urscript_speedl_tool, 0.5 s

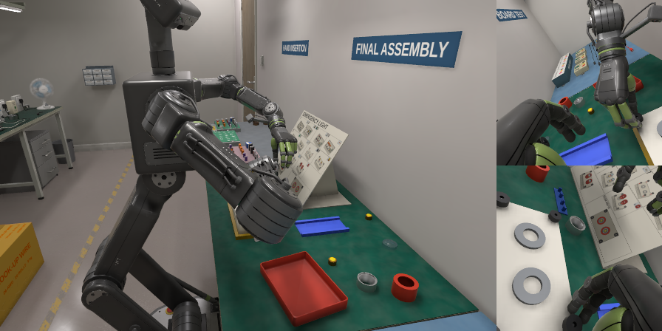R 62 498 834, -1 100 0, 43 0 90, 16, tips 6 32 123, 25 65 125, 5 62 125, -10 42 56, -22 42 51. L 109 388 993, -1 94 -35, -31 33 89, 61, tips 15 -9 125, 23 -85 126, 6 -84 125, -10 -40 66, -22 -39 60. Base. Camera 564, 0 37 93, 100 1 0

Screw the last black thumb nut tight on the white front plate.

speedl(in_tool([0.000, 0.000, 0.002, 0.01, 0.00, -1.08]), a=5) # right
rq_move(178) # right
set_thumb([0.011, -0.007, 0.002]) # right
set_index([-0.002, -0.001, -0.001]) # right
set_middle([0.001, 0.008, 0.000]) # right
set_ring([0.000, -0.002, 0.012]) # right
set_little([0.000, -0.003, 0.009]) # right
speedl(in_tool([0.000, 0.000, 0.000, 0.00, 0.00, 0.00]), a=5) # left
rq_move(94) # left
set_thumb([0.000, 0.000, 0.000]) # left
set_index([0.000, 0.000, 0.000]) # left
set_middle([0.000, 0.000, 0.000]) # left
set_ring([0.000, 0.000, 0.000]) # left
set_little([0.000, 0.000, 0.000]) # left
set_base([0.000, 0.000, 0.000])
